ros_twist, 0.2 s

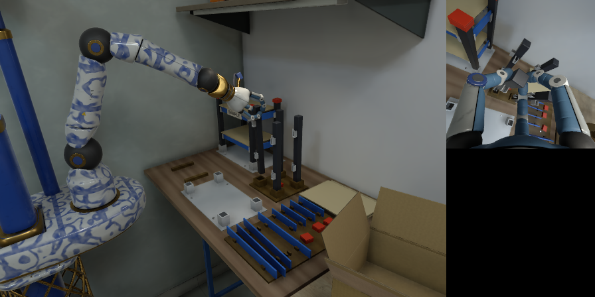R 650 -143 310, 81 -1 -58, 0 -100 1, 16, tips 0 -23 146, 11 10 143, -6 8 141. Base. Camera -27 -1020 649, 47 79 -40, 84 -53 -7

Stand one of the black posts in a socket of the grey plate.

twist: {linear: {x: -0.057, y: -0.069, z: 0.038}, angular: {x: -0.15, y: 0.15, z: 0.10}}
gripper: {position: 0.002}
thumb: {thumb_x: 0.000, thumb_y: 0.000, thumb_z: 0.000}
index: {index_x: 0.008, index_y: 0.000, index_z: 0.008}
middle: {middle_x: -0.006, middle_y: -0.002, middle_z: 0.007}
cmd_vel: {linear: {x: 0.000, y: 0.000}, angular: {z: 0.00}}
